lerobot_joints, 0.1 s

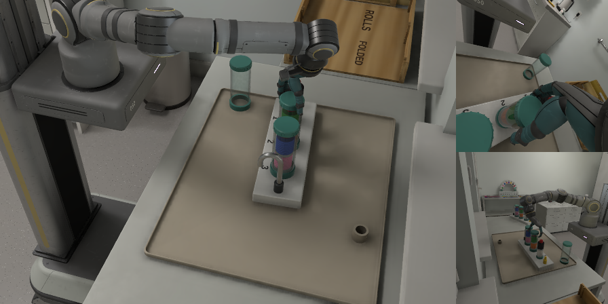R joints 31 74 72 56 137 -92 74, 544 26 167, 11 -16 -98, -59 78 -20, 70, tips 12 -2 105, 20 80 105, 5 81 105. Torso joints 574. Base. Camera 680 -951 969, -20 68 -70, 96 28 0
{"j1.pos": 31.0, "j2.pos": 74.4, "j3.pos": 72.5, "j4.pos": 55.7, "j5.pos": 137.2, "j6.pos": -92.5, "j7.pos": 73.9, "grip.pos": 87, "thumb_x.pos": 12.5, "thumb_y.pos": -2.0, "thumb_z.pos": 104.5, "index_x.pos": 20.3, "index_y.pos": 80.4, "index_z.pos": 105.3, "middle_x.pos": 5.4, "middle_y.pos": 80.5, "middle_z.pos": 105.1, "t1.pos": 574.1, "forward.pos": 0.0, "left.pos": 0.0, "turn_left.pos": 0.0}

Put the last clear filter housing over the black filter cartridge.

{"j1.pos": 30.5, "j2.pos": 71.8, "j3.pos": 73.8, "j4.pos": 53.9, "j5.pos": 138.6, "j6.pos": -95.9, "j7.pos": 74.3, "grip.pos": 80, "thumb_x.pos": 12.5, "thumb_y.pos": 1.0, "thumb_z.pos": 104.5, "index_x.pos": 20.3, "index_y.pos": 77.9, "index_z.pos": 105.3, "middle_x.pos": 5.4, "middle_y.pos": 78.9, "middle_z.pos": 105.1, "t1.pos": 574.1, "forward.pos": 0.0, "left.pos": -0.1, "turn_left.pos": 0.0}
